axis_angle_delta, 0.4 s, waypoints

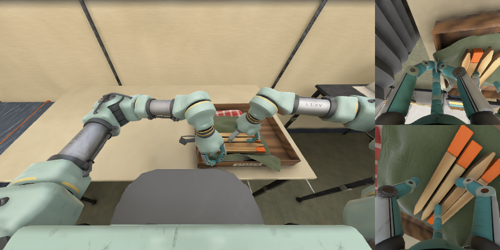R 445 -246 44, 17 0 -99, -99 0 -17, 79, tips 0 -47 146, 41 25 146, -40 25 147. L 310 -105 81, -17 -31 -93, 91 32 -27, 3, tips 0 5 148, 9 -8 148, -9 -8 149. Base. Head 0 50. Camera 102 -2 531, 64 0 -77, 0 -100 0

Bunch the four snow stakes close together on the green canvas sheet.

right position: 1.1 0.0 -0.2; rotation: -0.57 0.76 0.31 0.2; gripper: 7.8; thumb: 0.0 0.1 0.0; index: 0.0 -0.2 0.0; middle: -0.1 -0.2 0.0
left position: 0.1 0.0 0.1; gripper: 0.0; thumb: 0.0 -1.0 -0.5; index: -0.8 0.8 -0.5; middle: 1.0 0.9 -0.7
base: 0.0 0.0 0.0
head: -0.5 -0.2
